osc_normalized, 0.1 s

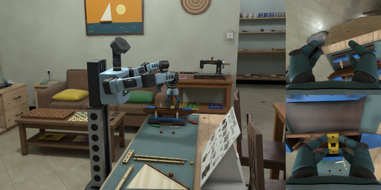R 463 6 113, 0 0 -100, 100 -4 0, 25, tips 19 -21 131, 19 20 131, -19 21 130, -19 -20 130. L 361 271 160, 0 -1 -100, 94 -33 0, 73, tips 19 44 131, 19 -45 131, -19 -44 131, -19 44 131. Base. Camera 694 -2080 687, -21 95 -23, 98 21 -2

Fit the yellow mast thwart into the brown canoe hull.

[-0.001, 0.000, -0.009, 0.000, 0.000, 0.000, 0.82, 0.000, 0.000, 0.000, 0.000, 0.000, 0.000, 0.000, 0.000, 0.000, 0.000, 0.000, 0.000, 0.000, 0.000, 0.000, 0.000, 0.000, 0.000, -0.30, 0.000, 0.000, 0.000, 0.000, 0.000, 0.000, 0.000, 0.000, 0.000, 0.000, 0.000, 0.000, 0.000, 0.000, 0.000]
